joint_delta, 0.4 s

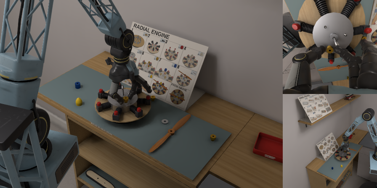R joints 7 18 -12 131 3 28 11, 524 -157 1014, 5 -5 -100, 84 -53 7, 24, tips 0 -26 175, 30 98 174, 0 21 178, -30 104 172. Torso joints 560. Base. Camera -526 -553 1844, 77 24 -59, 31 -95 1

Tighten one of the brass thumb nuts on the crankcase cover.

R567496576502448497234477t500518495i500515492m500473489r500513491 B500500500
